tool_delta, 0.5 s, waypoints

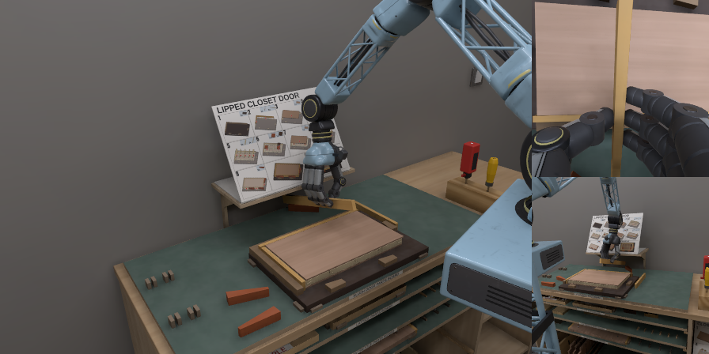R 159 601 1194, 5 96 -29, -87 -10 -49, 6, tips 0 -18 175, 30 11 177, 0 12 177, -30 12 177. Base. Camera 1610, -2 40 92, 100 5 0

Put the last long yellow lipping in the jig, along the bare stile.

R493481533500500501494t500520491i500490496m500490496r500487495 B500500501
